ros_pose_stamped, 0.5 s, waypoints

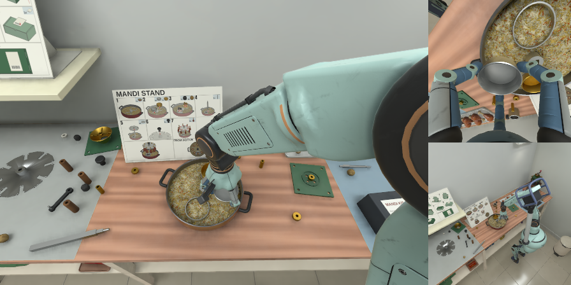R 342 167 112, 4 -11 -99, 91 41 -1, 68, tips 0 -42 146, 36 21 146, -36 21 146. Base. Head -1 48. Camera 52 208 656, 67 -1 -74, -2 -100 0
pose: {position: {x: 0.3423, y: 0.1666, z: 0.1117}, orientation: {x: 0.541, y: 0.839, z: -0.034, w: 0.047}}
gripper: {position: 0.0675}
thumb: {thumb_x: 0.0000, thumb_y: -0.0417, thumb_z: 0.1464}
index: {index_x: 0.0362, index_y: 0.0207, index_z: 0.1460}
middle: {middle_x: -0.0363, middle_y: 0.0211, middle_z: 0.1462}
base: {forward: 0.0000, left: 0.0000, turn_left: 0.000}
head: {pan: -0.021, tilt: 0.836}

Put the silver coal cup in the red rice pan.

pose: {position: {x: 0.3218, y: 0.2427, z: 0.1035}, orientation: {x: 0.572, y: 0.819, z: -0.032, w: 0.040}}
gripper: {position: 0.0526}
thumb: {thumb_x: 0.0000, thumb_y: -0.0285, thumb_z: 0.1437}
index: {index_x: 0.0200, index_y: 0.0114, index_z: 0.1415}
middle: {middle_x: -0.0191, middle_y: 0.0108, middle_z: 0.1416}
base: {forward: 0.0000, left: 0.0001, turn_left: 0.000}
